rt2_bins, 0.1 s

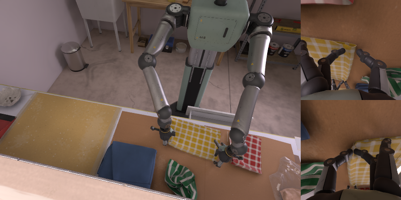R 619 -156 878, 1 14 -99, -99 10 0, 0, tips 0 -3 143, 23 83 143, 0 14 144, -23 77 146. L 666 148 880, -8 -20 -98, 99 -10 -6, 28, tips 0 24 145, 23 -102 129, 0 -22 147, -23 -102 129. Base. Camera 1144 -155 1979, -60 -12 -79, -21 98 1

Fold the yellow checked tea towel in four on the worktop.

0 128 128 128 128 128 128 255 128 128 128 128 128 128 128 128 128 128 128 128 128 127 125 128 128 128 198 128 128 128 128 128 128 128 128 128 128 128 128 128 128 128
